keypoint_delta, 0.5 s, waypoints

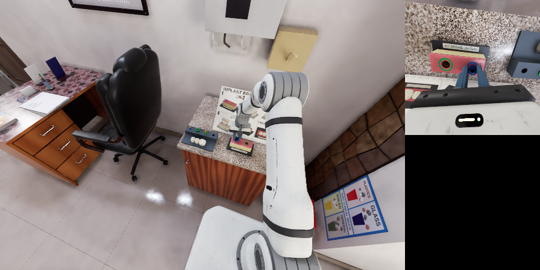R 210 734 577, -1 100 0, -99 -1 16, 19. Base. Camera 814, 0 77 63, 100 0 0

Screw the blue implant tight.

R501501500467499487532499514 B500500500
